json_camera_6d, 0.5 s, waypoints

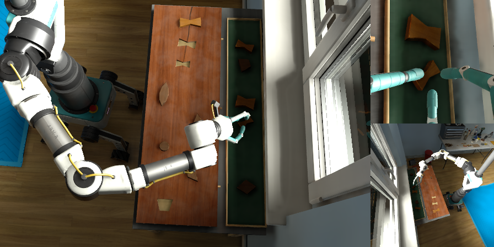R 206 -6 1381, 56 -13 82, 78 40 -47, 29, tips 0 -21 200, 18 10 200, -18 11 200. Base. Camera 1377, 0 -31 -95
{"arm": {"position": [0.206, -0.006, 1.381], "rotation": [0.269, -0.906, -0.327, 0.783, 0.403, -0.474], "gripper": 0.029, "thumb": [0.000, -0.021, 0.200], "index": [0.018, 0.010, 0.200], "middle": [-0.018, 0.011, 0.200]}, "base": [0.000, 0.000, 0.000]}

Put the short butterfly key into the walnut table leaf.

{"arm": {"position": [0.231, -0.008, 1.421], "rotation": [0.260, -0.908, -0.329, 0.784, 0.397, -0.477], "gripper": 0.029, "thumb": [0.000, -0.021, 0.200], "index": [0.018, 0.011, 0.200], "middle": [-0.018, 0.010, 0.200]}, "base": [0.000, 0.000, 0.000]}
